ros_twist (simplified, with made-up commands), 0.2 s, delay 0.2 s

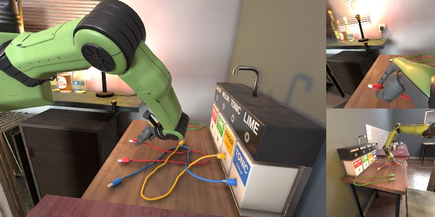R 352 -285 56, -43 48 -76, 70 71 6, 4, tips 15 34 124, 16 60 125, 7 45 63, -10 43 55. Base. Camera 64 -766 393, 60 72 -34, 78 -63 5

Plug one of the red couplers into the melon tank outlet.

twist: {linear: {x: 0.193, y: -0.044, z: 0.041}, angular: {x: -0.06, y: -0.53, z: -0.93}}
gripper: {position: 0.000}
thumb: {thumb_x: 0.000, thumb_y: 0.000, thumb_z: 0.000}
index: {index_x: 0.000, index_y: 0.000, index_z: 0.000}
middle: {middle_x: 0.000, middle_y: 0.000, middle_z: 0.000}
ring: {ring_x: 0.000, ring_y: 0.000, ring_z: 0.000}
cmd_vel: {linear: {x: 0.000, y: 0.000}, angular: {z: 0.00}}
